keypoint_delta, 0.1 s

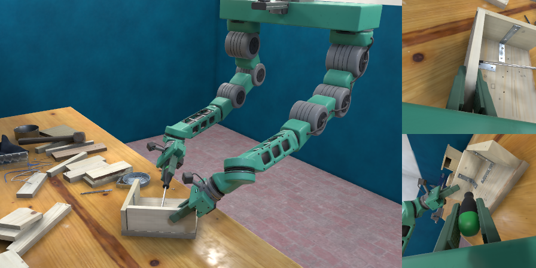R -102 611 1190, -5 23 -97, -63 75 21, 27. L -75 631 981, -76 64 5, 6 0 100, 14. Base. Camera 692, 1 36 93, 100 -2 0

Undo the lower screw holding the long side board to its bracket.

R499501497483516504519480494 L500500500499500485501500513 B500500500
